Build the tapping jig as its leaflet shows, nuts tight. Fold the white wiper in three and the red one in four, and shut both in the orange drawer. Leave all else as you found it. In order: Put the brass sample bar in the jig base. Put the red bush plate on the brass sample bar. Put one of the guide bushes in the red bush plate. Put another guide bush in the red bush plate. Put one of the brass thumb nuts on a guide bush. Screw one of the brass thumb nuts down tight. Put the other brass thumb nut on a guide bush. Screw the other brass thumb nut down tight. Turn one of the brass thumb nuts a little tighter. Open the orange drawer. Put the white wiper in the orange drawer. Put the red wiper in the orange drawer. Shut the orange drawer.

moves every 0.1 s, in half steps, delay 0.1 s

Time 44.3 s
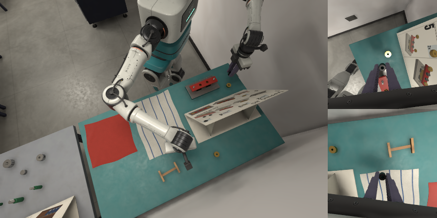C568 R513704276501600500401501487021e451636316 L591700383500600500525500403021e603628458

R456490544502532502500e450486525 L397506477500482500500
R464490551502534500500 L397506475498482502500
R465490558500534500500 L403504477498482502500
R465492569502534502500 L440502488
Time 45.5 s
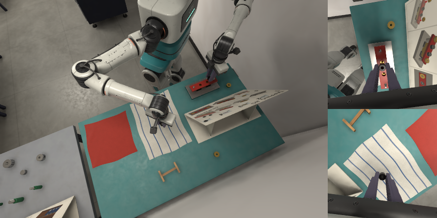C568 R494699307500600500410500543021e425625335 L563701377500600500541500409021e594628445

L502522502
L502522500
L502518500
L500516500
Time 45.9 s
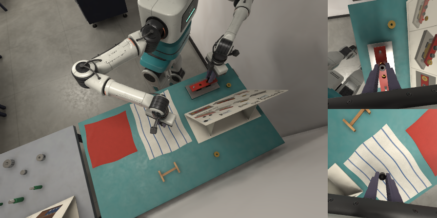C568 R494699306500600500410500543021e425625335 L564705377500600500541500409021e594630445

L500514500
L500508500500498500500
hold
hold
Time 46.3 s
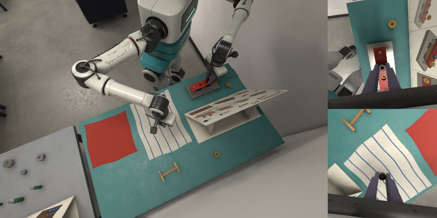C568 R494699306500600500410500543021e425625335 L564707377500600500542500409021e594631445

L498502500
L498506500
L498506500
L500508502500502500500
L500512502
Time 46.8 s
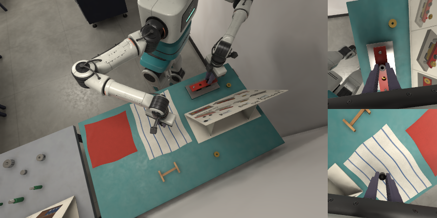C568 R494699306500600500410500543021e425625335 L563708377500600500542500409021e594632445

L502514500
hold
L500502500
hold
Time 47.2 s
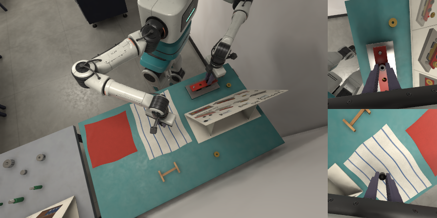C568 R494699306500600500410500543021e425625335 L563710377500600500541500409021e594633445

hold
L500504500500500498519
hold
R500500500
hold
